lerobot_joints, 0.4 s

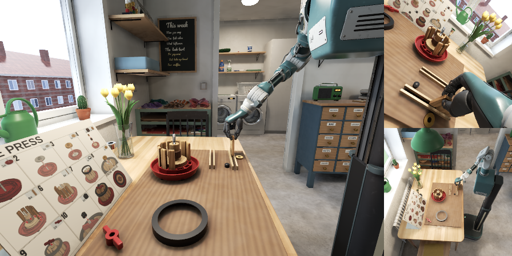R joints -14 75 -39 124 3 -36 67, 334 -255 877, 0 1 -100, 98 20 0, 4, tips 15 36 124, 24 55 125, 6 56 125, -9 40 61, -20 39 55. Torso joints 846. Base. Camera 254 612 1136, 31 -92 -24, -95 -31 -1
{"j1.pos": -13.5, "j2.pos": 74.8, "j3.pos": -38.5, "j4.pos": 123.8, "j5.pos": 3.0, "j6.pos": -36.4, "j7.pos": 66.9, "grip.pos": 4, "thumb_x.pos": 15.1, "thumb_y.pos": 36.1, "thumb_z.pos": 123.9, "index_x.pos": 23.8, "index_y.pos": 55.0, "index_z.pos": 125.3, "middle_x.pos": 5.9, "middle_y.pos": 55.7, "middle_z.pos": 124.7, "ring_x.pos": -9.5, "ring_y.pos": 40.4, "ring_z.pos": 61.0, "little_x.pos": -20.4, "little_y.pos": 38.9, "little_z.pos": 54.9, "t1.pos": 846.0, "forward.pos": 0.0, "left.pos": 0.0, "turn_left.pos": 0.0}

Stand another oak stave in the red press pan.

{"j1.pos": -1.4, "j2.pos": 66.4, "j3.pos": -40.4, "j4.pos": 127.7, "j5.pos": 13.3, "j6.pos": -49.9, "j7.pos": 55.4, "grip.pos": 0, "thumb_x.pos": 18.8, "thumb_y.pos": 62.5, "thumb_z.pos": 112.5, "index_x.pos": 20.9, "index_y.pos": 42.0, "index_z.pos": 119.3, "middle_x.pos": 5.2, "middle_y.pos": 43.6, "middle_z.pos": 118.7, "ring_x.pos": -9.5, "ring_y.pos": 40.4, "ring_z.pos": 58.0, "little_x.pos": -20.4, "little_y.pos": 38.9, "little_z.pos": 52.9, "t1.pos": 845.9, "forward.pos": 0.0, "left.pos": 0.0, "turn_left.pos": 0.0}
